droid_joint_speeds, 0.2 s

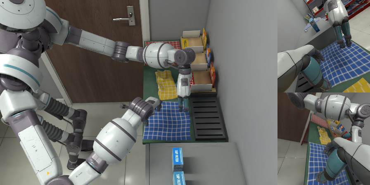R joints 74 53 -49 115 75 -66 -13, 649 -148 82, 1 0 -100, 46 89 0, 86, tips 22 5 153, 30 111 155, 6 111 154. L joints 81 10 -36 74 65 -89 -48, 813 -54 76, 1 1 -100, -4 100 1, 86, tips 21 -5 153, 30 -111 155, 6 -112 154. Torso joints 423. Base. Camera 689 -820 1125, -8 62 -78, 100 3 -8

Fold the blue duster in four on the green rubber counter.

[0.04, -0.09, -0.04, -0.12, 0.31, -0.07, -0.61, 0.28, 0.000, 0.000, 0.000, 0.000, 0.000, 0.000, 0.000, 0.000, 0.000, 0.07, -0.15, -0.05, -0.20, -0.02, 0.05, -0.07, 0.28, 0.000, 0.000, 0.000, 0.000, 0.000, 0.000, 0.000, 0.000, 0.000, 0.000, 0.000, 0.000, 0.00]
